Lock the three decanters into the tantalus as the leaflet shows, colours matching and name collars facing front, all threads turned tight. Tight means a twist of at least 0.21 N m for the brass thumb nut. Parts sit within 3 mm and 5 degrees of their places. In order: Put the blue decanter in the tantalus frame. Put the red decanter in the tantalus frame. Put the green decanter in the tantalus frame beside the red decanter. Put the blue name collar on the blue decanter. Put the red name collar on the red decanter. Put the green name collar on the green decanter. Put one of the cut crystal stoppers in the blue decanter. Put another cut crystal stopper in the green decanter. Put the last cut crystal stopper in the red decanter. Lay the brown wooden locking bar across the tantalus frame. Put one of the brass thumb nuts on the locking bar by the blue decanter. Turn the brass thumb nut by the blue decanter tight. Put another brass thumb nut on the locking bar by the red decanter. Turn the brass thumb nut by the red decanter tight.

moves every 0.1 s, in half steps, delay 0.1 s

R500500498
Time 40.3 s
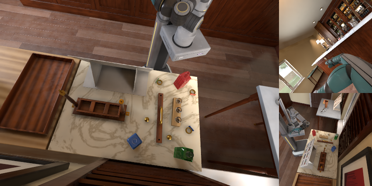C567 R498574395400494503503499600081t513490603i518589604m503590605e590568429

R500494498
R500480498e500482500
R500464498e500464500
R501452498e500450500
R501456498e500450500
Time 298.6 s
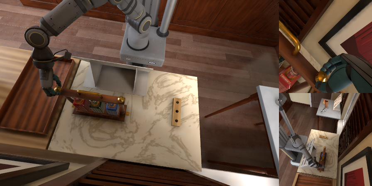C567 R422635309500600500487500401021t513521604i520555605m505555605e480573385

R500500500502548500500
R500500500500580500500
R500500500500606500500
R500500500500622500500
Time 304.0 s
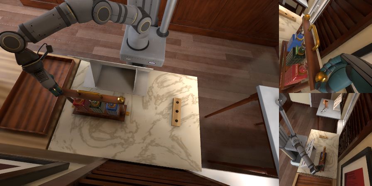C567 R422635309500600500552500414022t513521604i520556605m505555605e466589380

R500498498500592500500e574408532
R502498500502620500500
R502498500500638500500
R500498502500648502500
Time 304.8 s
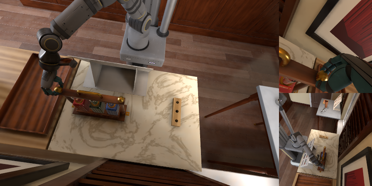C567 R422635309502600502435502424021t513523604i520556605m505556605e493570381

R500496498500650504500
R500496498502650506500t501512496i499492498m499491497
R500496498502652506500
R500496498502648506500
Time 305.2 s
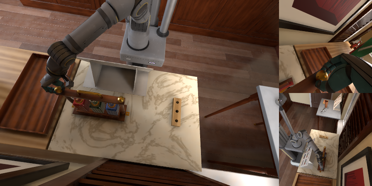C567 R422635309503600500400503494021t513522604i520556605m505555605e502579366

R502496498502632504500m500494498
R502498498502610504500
R504500500502574502500
hold
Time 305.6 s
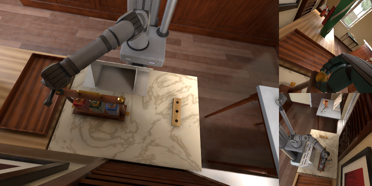C567 R422635309500600499422500563021t511521604i520555605m505555606e493596356

Rt504514497i499495499m500492497
hold
R502498500
hold
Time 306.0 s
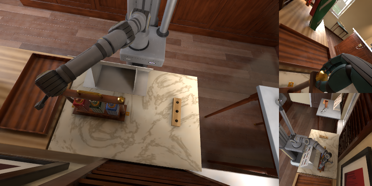C567 R422635309500600500427500568021t514522604i520556605m505555606e490599356

hold
R500498500500498500500t501510498i499495499m500494498
R500498500500492500500t500503499i500498499m500498499
R500498498500468500500t500499500i500501500m500501500
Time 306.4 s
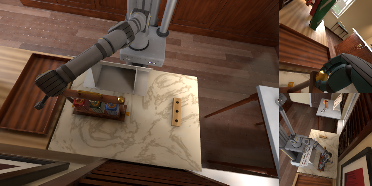C567 R422635309500600500426500567021t514522605i520556605m505556606e490598356

R500498498500440500500t500499500m500501500
R500498500500404500500t500498500i500502500m500502500
R500500502500378500500t500498500i500503500m500502500
R502502502500360500500t500495500i500506500m500506500
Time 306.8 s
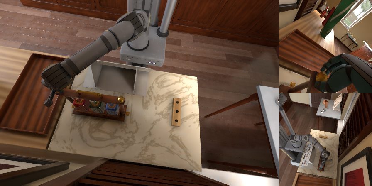C567 R422635309501600500403501523027t514519605i520559605m505559606e501586360

R502502504500350500500t499495500
R504504502500346500500m500504499
R502500502498346500500t499499500
R500496500498350502500
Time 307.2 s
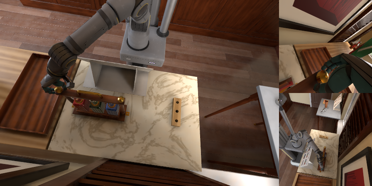C567 R423636309502600502411503454035t513515605i520563605m505563605e498571376

R498490500496352502500
R496490498494352502500m501500500
R496490498494350500500
R496492496494346498500
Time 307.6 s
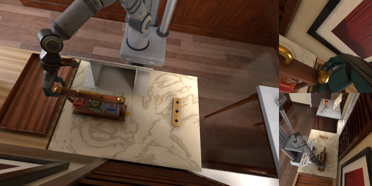C567 R423636309500600503480503402035t513515605i520563605m506564605e484571385

R496492498494348498500
R496494500494362496500
R496496502496382496500
R496500504498420496500
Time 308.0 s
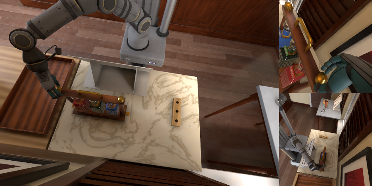C567 R422635308499600501544501410035t513515605i520563605m506564605e468586381

R498502506
R500502506500482498500
hold
hold
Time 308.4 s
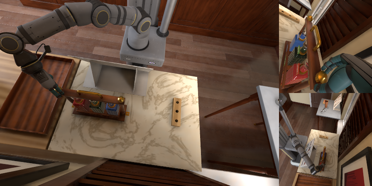C567 R422635309500600500560500420035t513515605i520563605m506564605e464594378

hold
R500498500500502500500t500503500i500498500m500498500
R500498500500504500500t500506500i500495500m500495500
R500498500500506500500
R500500500500508500500t500505500i500495500m500495500
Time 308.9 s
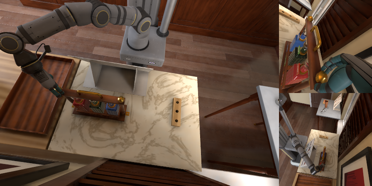C567 R422635309500600500559500420029t513519605i520560605m506561605e464593378

R500500500500508500500t500500499i500495500m500495500
R500500498500508500500t500499500i500495500m500495500
R500498498500508500500m499500500
R500500500500512500500t501507499i499499499m500499499
